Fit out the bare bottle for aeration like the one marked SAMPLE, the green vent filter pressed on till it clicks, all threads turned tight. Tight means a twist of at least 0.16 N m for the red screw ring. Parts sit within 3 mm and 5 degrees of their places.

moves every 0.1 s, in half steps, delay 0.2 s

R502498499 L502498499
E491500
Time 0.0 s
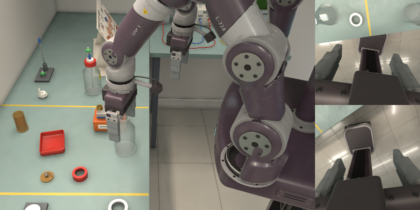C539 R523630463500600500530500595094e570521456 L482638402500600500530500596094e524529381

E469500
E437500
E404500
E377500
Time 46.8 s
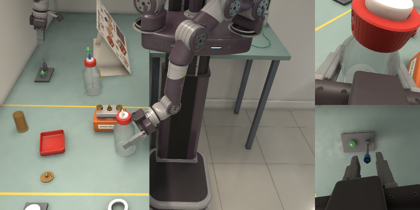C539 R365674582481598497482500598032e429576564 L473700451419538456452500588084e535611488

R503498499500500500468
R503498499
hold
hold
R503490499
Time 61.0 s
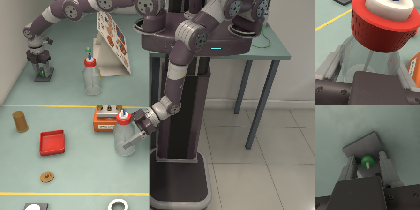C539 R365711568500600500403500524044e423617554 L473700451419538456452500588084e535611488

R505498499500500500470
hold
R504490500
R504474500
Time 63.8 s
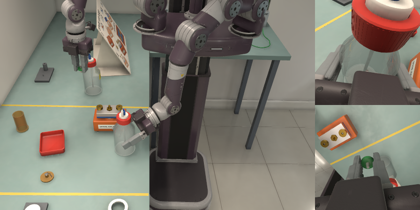C539 R438655492499600501403499525023e469537512 L473700450419538456452500588084e534612488

R574490423
R576490419
R576492419
R578496420
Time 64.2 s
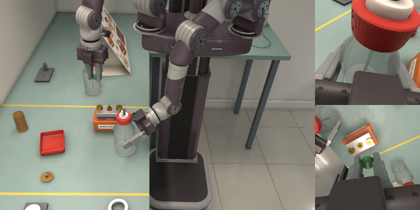C539 R455653475499600501403499525023e478537504 L473700450419538456452500588084e534611488

R574500423498502499500
R572504426
R561506438
R542510459
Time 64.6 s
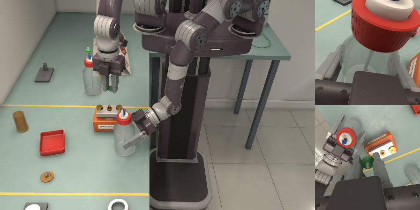C539 R469653460499600501403499526023e484538497 L473700450419538456452500588084e534611488

R522510478
R509504492
hold
hold
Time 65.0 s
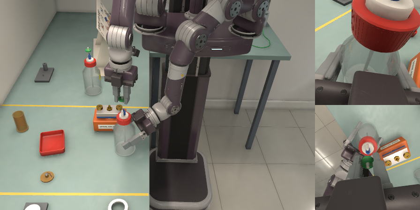C539 R479655450500600500403500526023e488542490 L473700450419538456452500588084e534611488

hold
hold
R502498504
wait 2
R501498503
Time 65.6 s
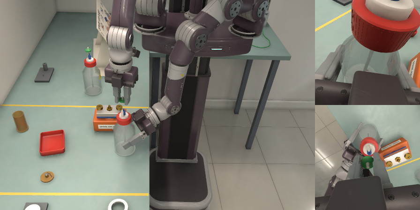C539 R479655450500600500403500526023e488542490 L473700450419538456452500588084e534611488

hold
hold
R501510503
R501522503
R501530503501500498500
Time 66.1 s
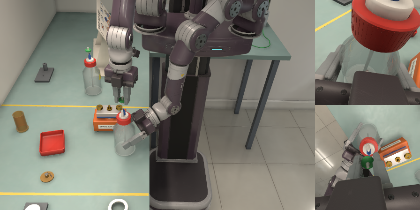C539 R478656450500600500403500526023e487542490 L473700450419538456452500588084e534611488

R499530502
R500524500
R503516502
R502514504
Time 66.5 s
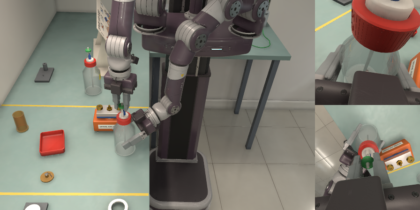C539 R478663450501600501403501526023e486547486 L473700450419538456452500588084e534611488

R502514504
R502518504
R502522504
R502524504
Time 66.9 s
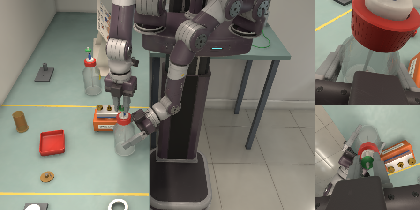C539 R478664450501600500403501526023e486547485 L473700450419538456452500588084e534612488

hold
R503516502
R503508502
R503502502
R503496502
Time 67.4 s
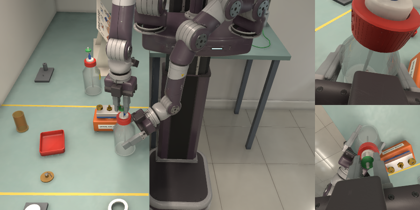C539 R478664450501600500403501526023e486548485 L473700450419538456452500588084e534612488

hold
R502494504
hold
hold
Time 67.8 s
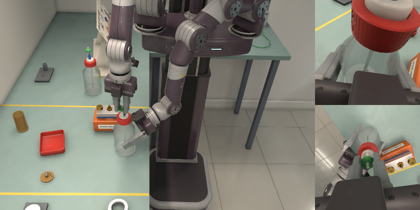C539 R478664450501600501403500526023e486548485 L473700450419538456452500588084e534611488

R503496502500500500521
R503496502
hold
hold
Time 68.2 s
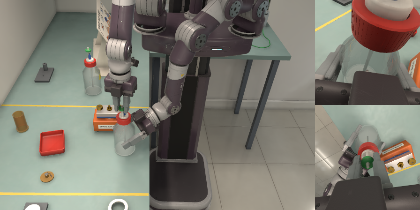C539 R478664450501600500403501526032e486547485 L473700450419538456452500588084e534611488

R501496503
R501486503
R502470504 L502498501500500500510
R502446504
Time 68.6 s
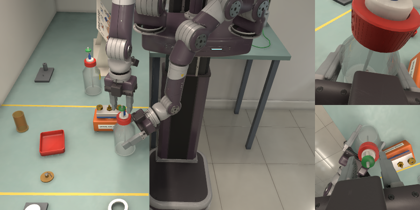C539 R478663450501600500403501526044e486546486 L473700450419538456452500588084e534611488

R500426509
R492424534
R482434559
R477454572
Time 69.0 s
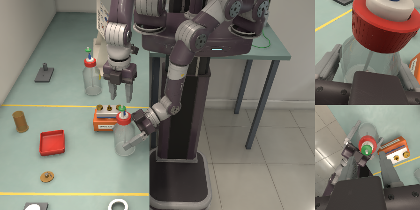C539 R477651452501600500403501526044e487540492 L473700450419538456452500588094e534611488

R478474575 L502498504
R482490559 L512496507
R491500536 L529492514
R499502518 L551488524
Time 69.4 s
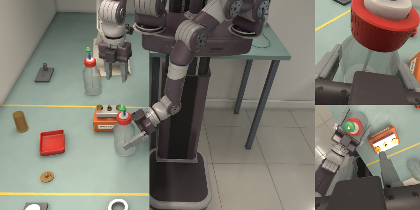C539 R472642467501600499403501526044e488532507 L473700451419538456452500588094e534611488

L568484534
L574476540
L570470540
R501498503 L554474531
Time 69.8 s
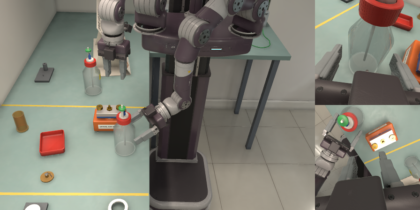C539 R471643470501600500403501526044e487531510 L487696458419538456452500588094e537605487

L531482518
L514490508499500502500
hold
L503500502
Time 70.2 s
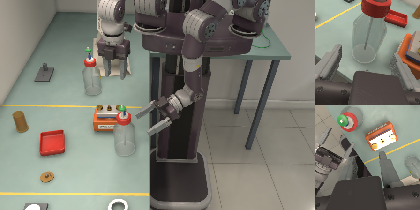C539 R471643470501600500403501526044e487531510 L494692462419538456452500588094e540602487

hold
hold
hold
hold
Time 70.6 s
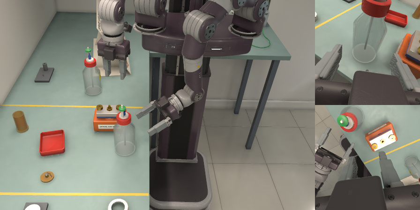C539 R471643470501600500403501526044e487531510 L495692462419538456452500588094e540602487

hold
hold
hold
hold
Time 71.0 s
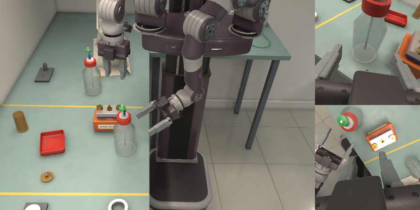C539 R471643470501600500403501526044e487531510 L495692462419537456452500588094e540602487

hold
hold
hold
hold
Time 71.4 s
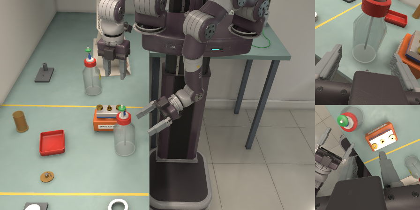C539 R471643470501600500403501526044e487531510 L495692462419537456452500588094e540602487

done
